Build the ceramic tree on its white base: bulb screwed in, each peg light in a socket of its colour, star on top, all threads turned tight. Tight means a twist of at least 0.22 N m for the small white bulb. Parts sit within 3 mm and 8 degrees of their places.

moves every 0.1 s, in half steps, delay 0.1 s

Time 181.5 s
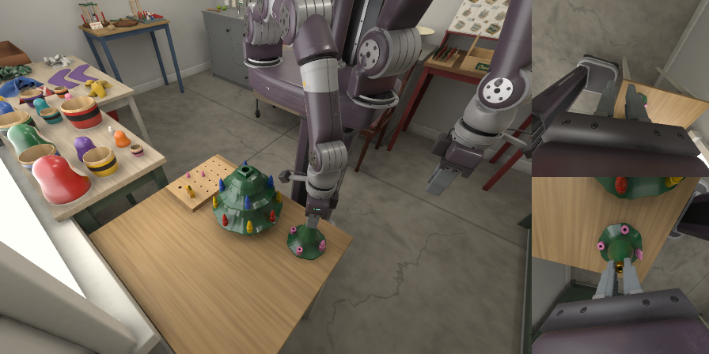C545 R529636342500600500522500598015e515526387 L591596338500600500443500418022e580476365

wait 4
R499496502
hold
hold
hold
R499476502
R497454503
R494430507
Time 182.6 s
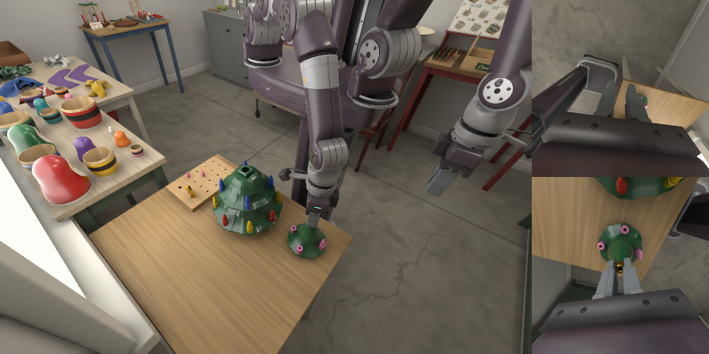C545 R528632342500600500522500598015e515522388 L591596338500600500443500418022e580476365

R489412509
R477402516502502501500
R464402523
R454406528500502500500
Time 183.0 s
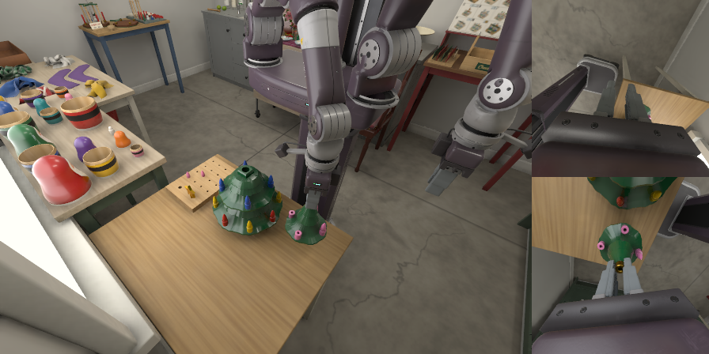C545 R525615344500600500522500597015e513510392 L591596338500600500443500418022e580476365

R449410533500502500500
R443414538
R441418539501502502500
R436424540501504502500
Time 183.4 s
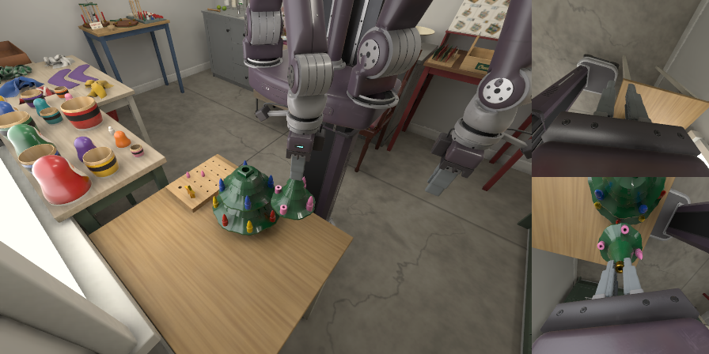C545 R512594352500600500524500597015e503490404 L591596338500600500443500418022e580476365

R431430543500504500500
R424442547500504500500
R418452551
R413468554502504501500
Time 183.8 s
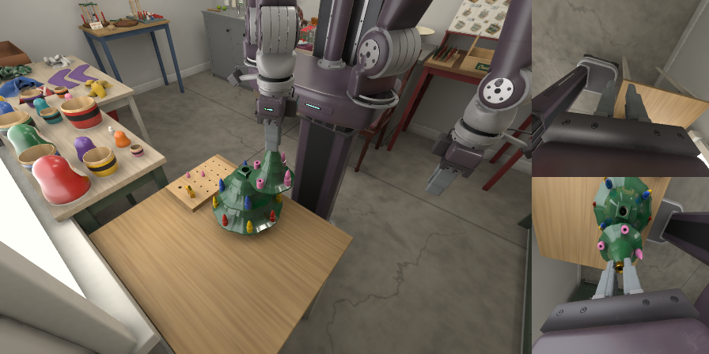C545 R499583360500600499526501596015e497482413 L591596338500600500443500418022e580476365

R418484551
R441506537
R467520522
R485516510
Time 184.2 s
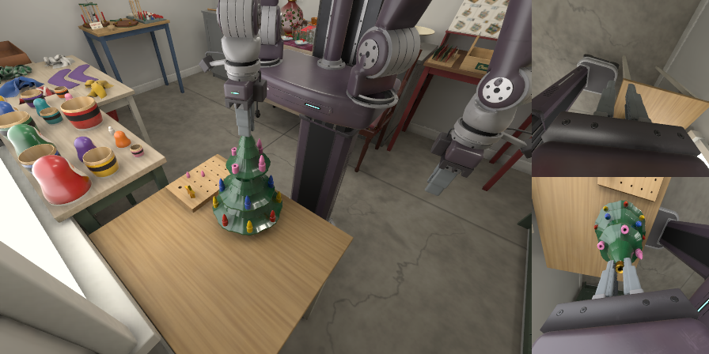C545 R484582369501600500528500596015e490478420 L591596338500600500443500418022e580476365

hold
R499498504500502500500
hold
hold
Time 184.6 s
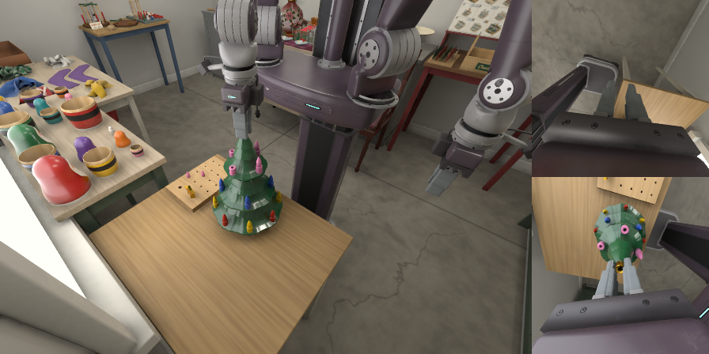C545 R484583369500600500529500596015e489478420 L591596338500600500443500418022e580476365

hold
hold
R499498502
R499500502
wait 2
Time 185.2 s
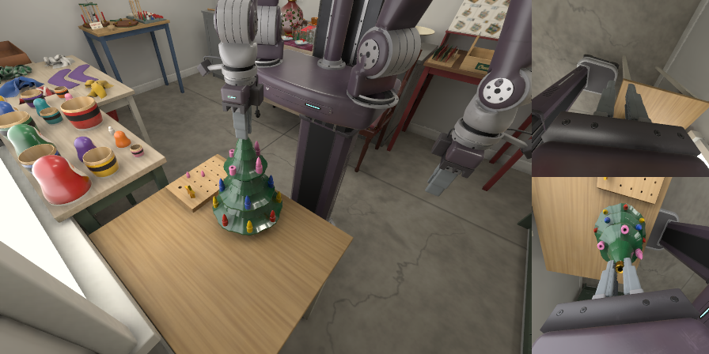C545 R484583369500600500529500596015e489478420 L591596338500600500443500418022e580476365

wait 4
R499500504
R497504503
R498508501
R498508501
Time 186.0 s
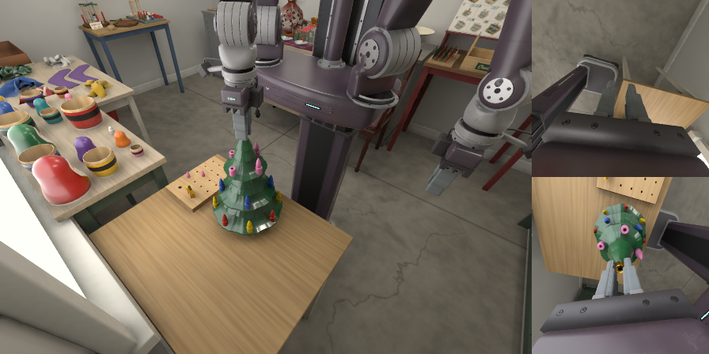C545 R483584369500600500528500596015e489478419 L591596338500600500443500418022e580476365

R499508504
R499508504
R499510502
R499510502
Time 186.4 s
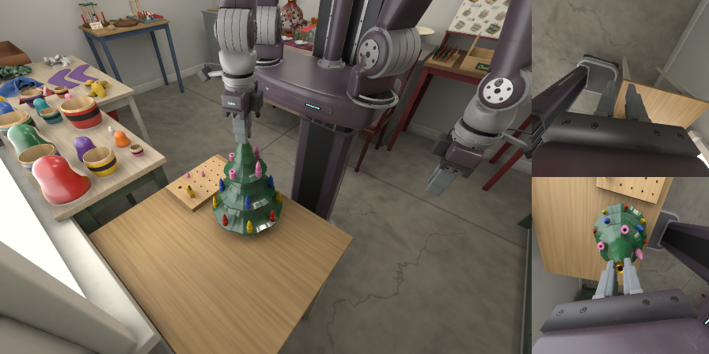C545 R483587369500600500529500596015e489480417 L591596338500600500443500418022e580476365

R499508504
R499506504
R499506502
R499504502
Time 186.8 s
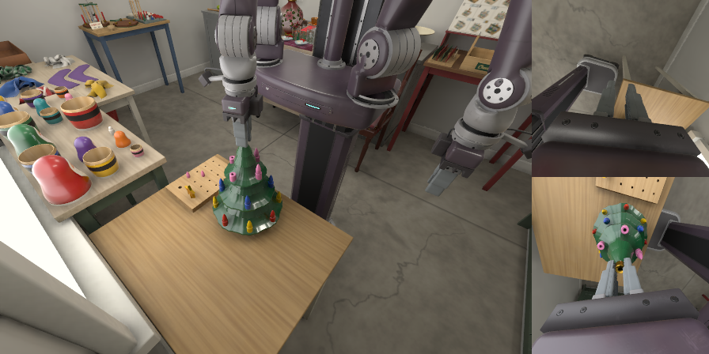C545 R483589369500600500529500596015e489481416 L591596338500600500443500418022e580476365

hold
R499500504
hold
R499500504500500500517
hold
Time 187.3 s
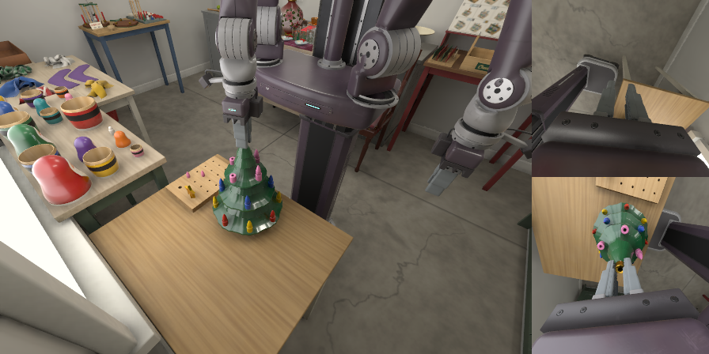C545 R483590369500600500528500596027e489481416 L591596338500600500443500418022e580476365

hold
hold
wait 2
R499478502
R496456505
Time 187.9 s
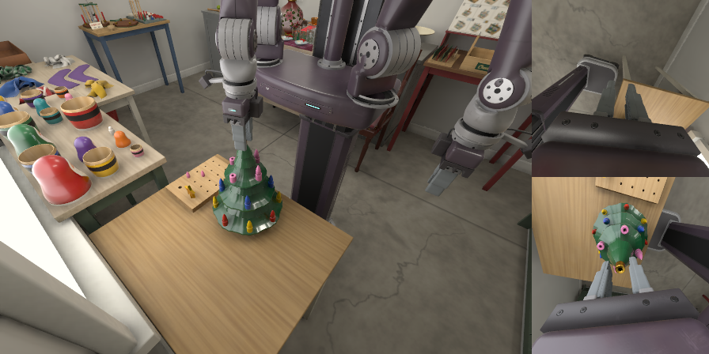C545 R483590369500600500528500596032e489481416 L591596338500600500443500418022e580476365

R482448518499502502500
R466456532499504502490
R454500543500506500500
R448552549500508500500
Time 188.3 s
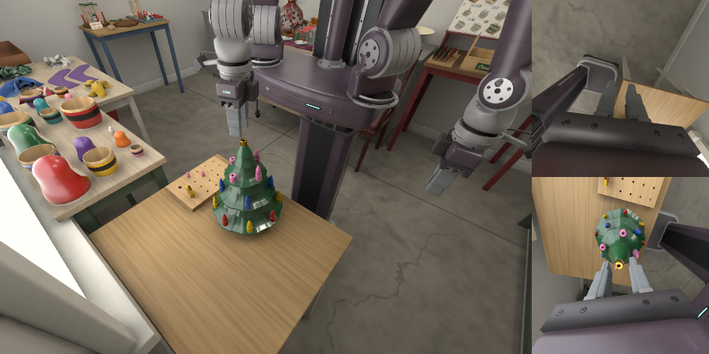C545 R478581373500600499530501595022e487476424 L591596338500600500443500418022e580476365

R446578549500510500500
R447582545500508500500
R447584545500508500500
R446584549499508502500
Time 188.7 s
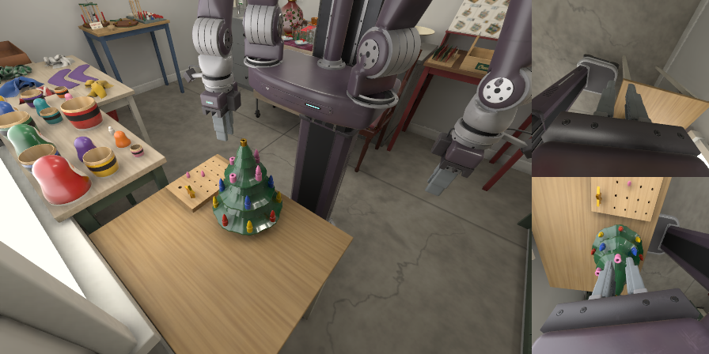C545 R467597383501600500536500593022e479483419 L591596338500600500443500417022e580476365

R448584549499508502500
R448584549499508502500
R447584547499508502500
R447582547499508502500
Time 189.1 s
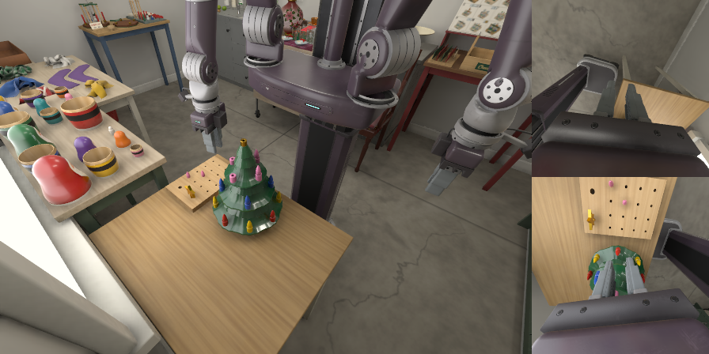C545 R456615393501600500542500591022e467494414 L591596338500600500443500418022e580476365

R449584548499508502500
R449584548501508502500
R449584546499508502500
R454580543499506502500e451578519 Le501500498
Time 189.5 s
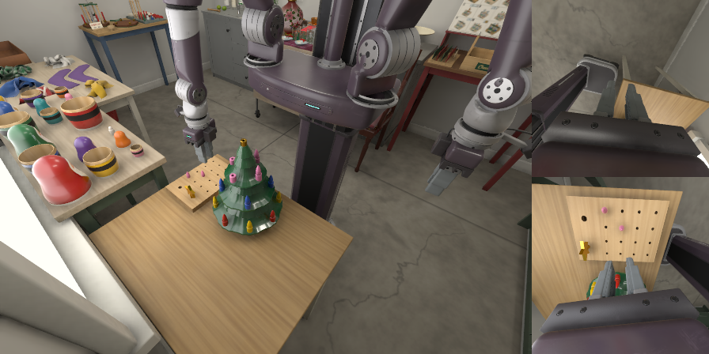C545 R445633403501600500547499588022e453509413 L591596338500600500443500418022e580476365

R466566532499504502500e474566524 Le501500496
R481546522499504502500e487548517 Le501500496
R493524510e495526509 Le501500496
hold
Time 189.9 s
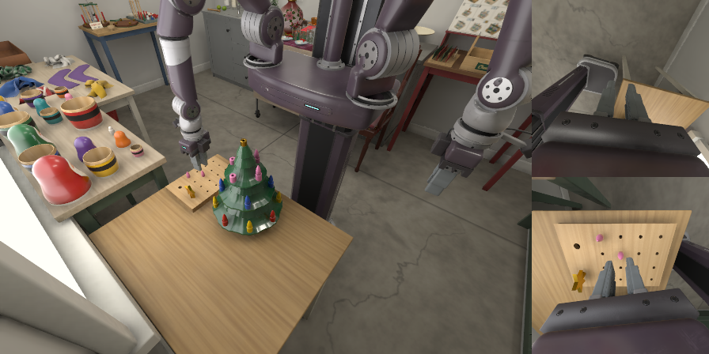C545 R439646408500600500550500586022e449520417 L591596338500600500443500418022e580476365

hold
hold
hold
hold
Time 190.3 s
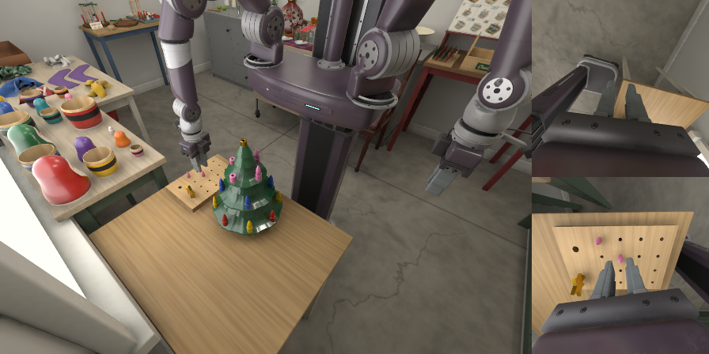C545 R439646408500600500550500586022e449520417 L591596338500600500443500418022e580476364

hold
R499516502
R499534502e499536502 Le501500498
R500540500e501542502 Le501500496
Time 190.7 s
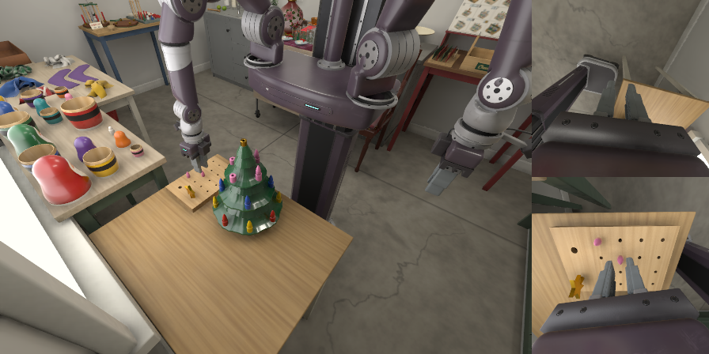C545 R439650408500600500550500587022e448524417 L591596338500600500443500418022e580476364

R500536500e501538502 Le501500496
R501522502e503524503 Le501500496
R501508502e501510502
Re502502501
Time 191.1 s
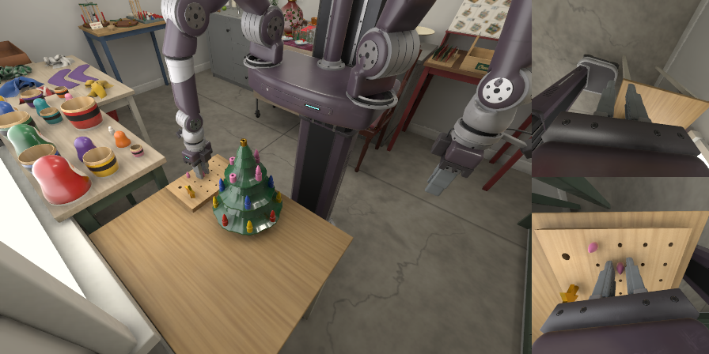C545 R439656408500600500550500586022e449529417 L591596338500600500443500418022e581475364

R499500502
hold
R499498502500500500487
hold
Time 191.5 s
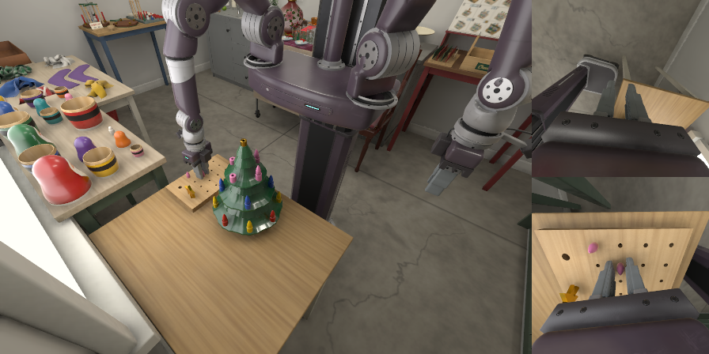C545 R439656408500600500550500587022e449530417 L591596338500600500443500418022e580475364

hold
hold
hold
R502500501498500499497
hold
